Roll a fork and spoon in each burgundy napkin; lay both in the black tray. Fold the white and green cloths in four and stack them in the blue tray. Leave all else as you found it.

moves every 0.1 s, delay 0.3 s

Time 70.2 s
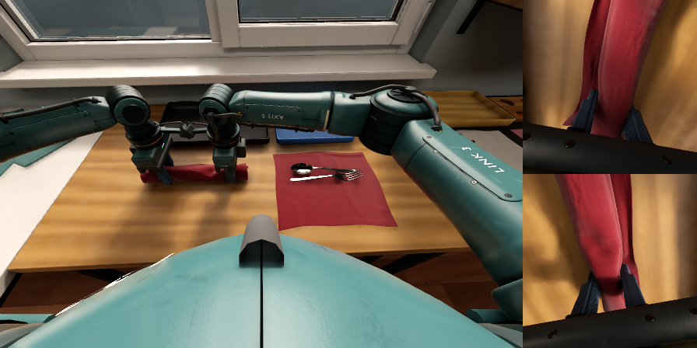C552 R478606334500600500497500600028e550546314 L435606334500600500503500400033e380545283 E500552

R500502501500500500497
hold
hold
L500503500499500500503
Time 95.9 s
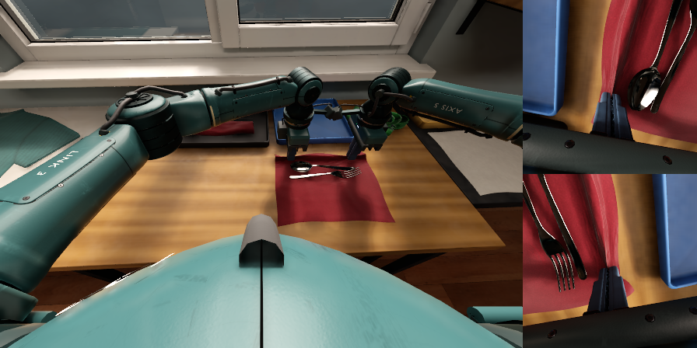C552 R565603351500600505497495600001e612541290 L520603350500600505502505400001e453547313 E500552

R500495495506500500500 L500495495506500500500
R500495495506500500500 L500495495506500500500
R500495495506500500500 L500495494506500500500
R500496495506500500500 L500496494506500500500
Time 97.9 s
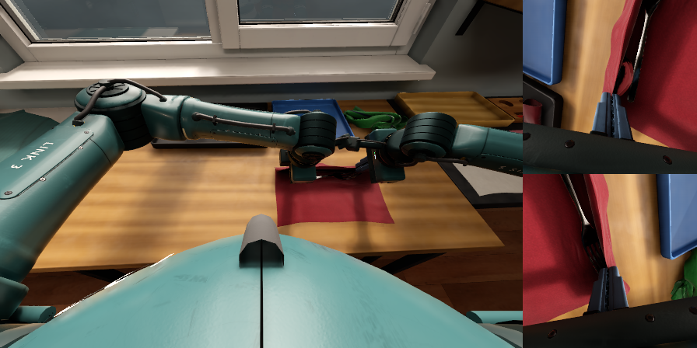C552 R565599335500588547497453588001e627541268 L520599335500588547503547412001e445543314 E500552

hold
hold
L500501500
hold
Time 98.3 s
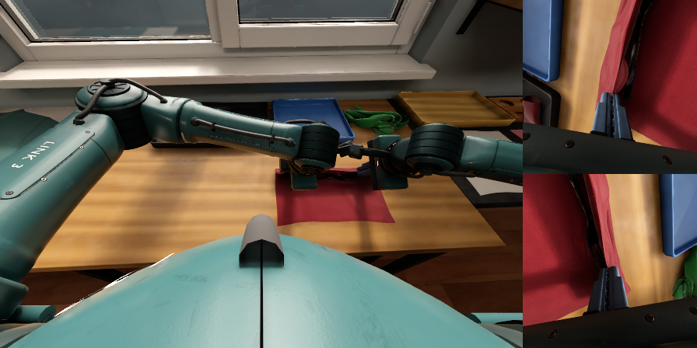C552 R565599333500587550497450586001e628541265 L520599332500587550503550414001e445543314 E500552

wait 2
R500501498501500500500 L500501498501500500500
R500502496502500500500 L500502496502500500500
R500502495502500500500 L500502495502500500500
R500502494503500500500 L500502495502500500500
R500502495503500500500 L500502495503500500500
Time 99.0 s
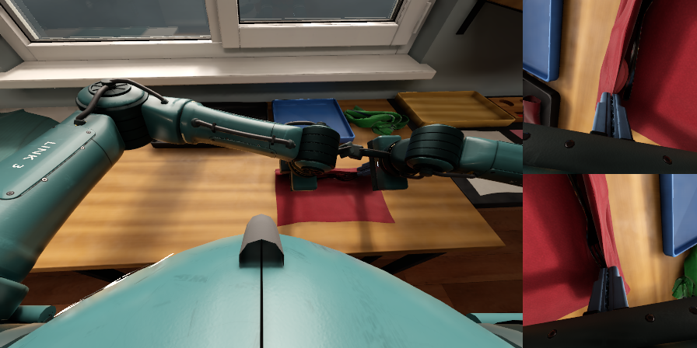C552 R565600332500586551497449586001e628541265 L520599332500586551503551414001e446544314 E500552

R500502496502500500500 L500502495
R500501497 L500501497501500500500
hold
hold
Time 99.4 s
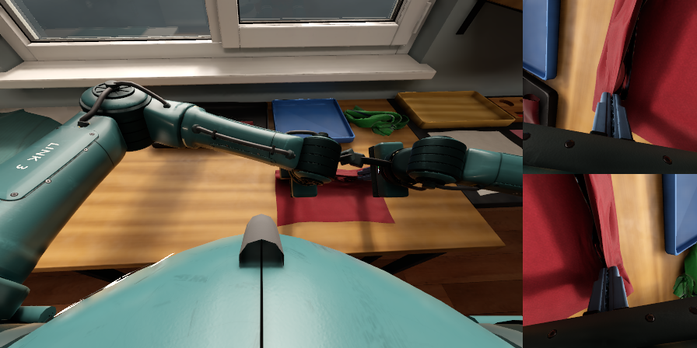C552 R565600330500584554497446584001e629542263 L520600329500584554503554416001e446544314 E500552

hold
R500499499500500500518 L500499499500500500518
R500498498 L499498498
R500498498 L500498498
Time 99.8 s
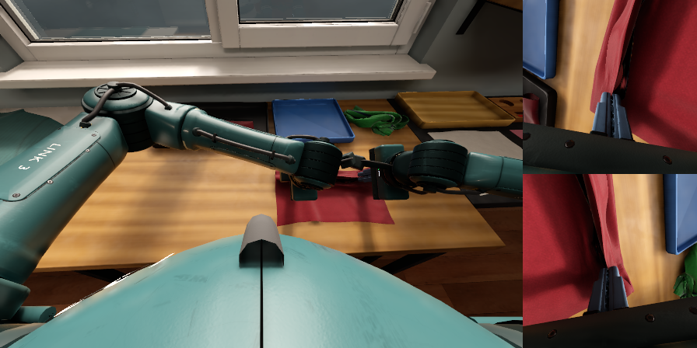C552 R565601330500584554497446584001e629542262 L520601329500584554503554416001e447544314 E500552

hold
hold
hold
R500501496499500500510 L500501497499500500510
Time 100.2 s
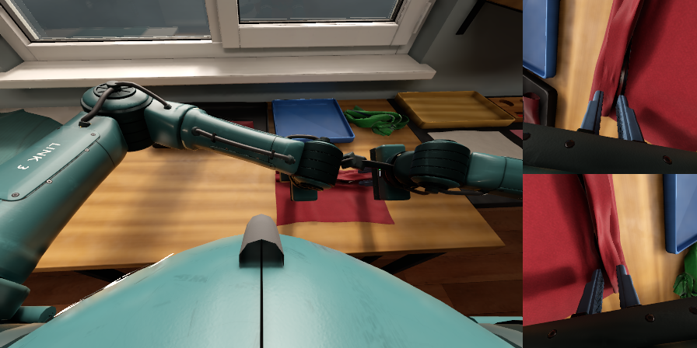C552 R565600329500584554497446584019e629541262 L520600328500584554503554416019e447544314 E500552

R500502492498500500500 L500502492498500500500
R500503488497500500500 L500502487497500500500
R500503485495500500500 L500503485496500500500
R500503483493500500500 L500504484494500500500
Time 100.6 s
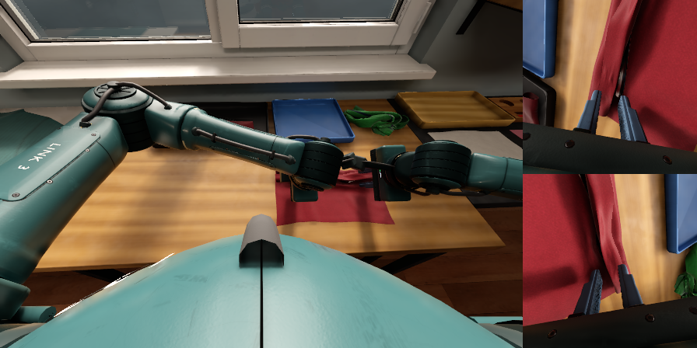C552 R565600327500585553497447585029e629541261 L520600327500585553503553415029e447544314 E500552

R500503484492500500500 L500504483492500500500
R501503486492500500500 L499502485491500501500
R501502487492500500500 L499501487491500501500
R500499489492501500500 L500499489491500500500
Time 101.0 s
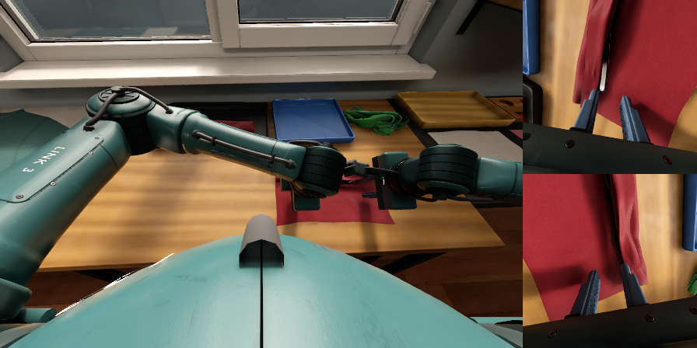C552 R565602320500589545497455589029e630541259 L520602319500589545503545411029e447547313 E500552

R500498490491500500500 L500498491492500500500
R500497491491500500500 L500497491492500500500
R500497491492500500500 L500497491492500500500
R500497491492500500500 L500497491491500500500
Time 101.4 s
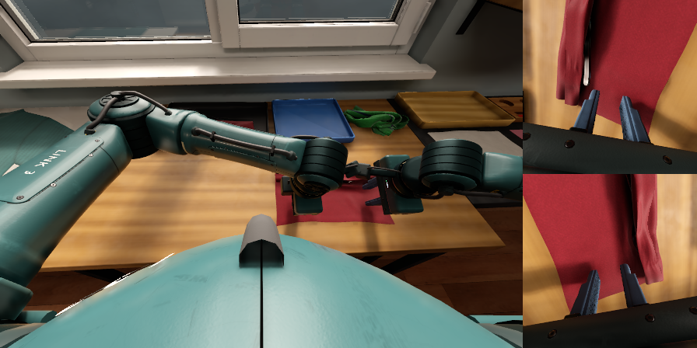C552 R565602315500595531497469595029e630540260 L520601314500595532502532405029e447548313 E500552

R500497491491500500500 L500497491491500500500
R500498492491500500500 L500497492492500500500
R500499493492500499500 L500499492492500500500
R500500492492500499500 L501500492492500500500
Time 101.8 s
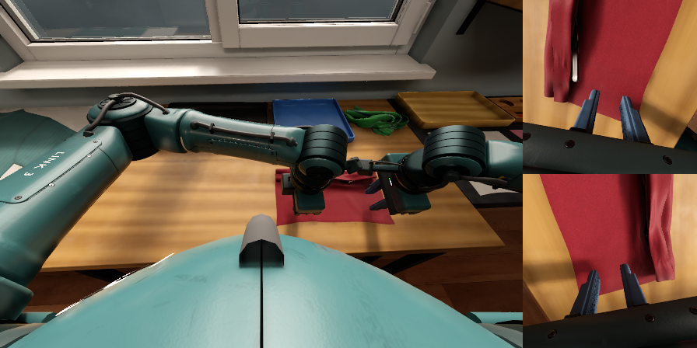C552 R565600311499598521497479598029e629540261 L520600310500598520502520402029e446549313 E500552

R500500492492500500500 L500500493492500500500
R500500494492500500500 L500500494492500500500
R500500495493500500500e499497505 L500500495494500500500
R500500496495500500500e499496503 L500500496496500500500e501500500
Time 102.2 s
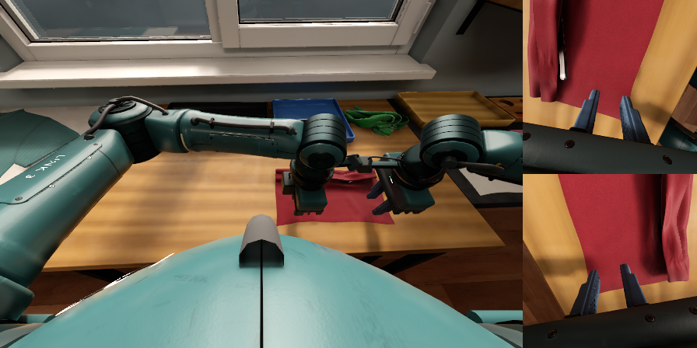C552 R565600308500600508497492600029e629540263 L520600307500600508502508400029e445551313 E500552

R500500497497500500500 L500500497497500500500e501499500
Le500499500
hold
R500500500
